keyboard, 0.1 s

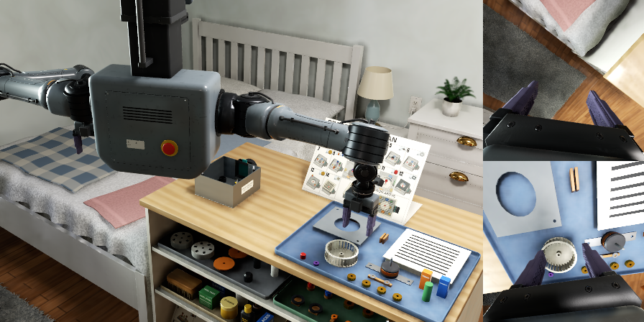R 382 897 1381, 0 100 0, 80 0 -60, 70. L -541 822 1752, 0 100 1, 98 0 -21, 94. Base. Camera 1004, 1 44 90, 100 -2 0

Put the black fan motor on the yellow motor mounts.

R> d15 f2 s18
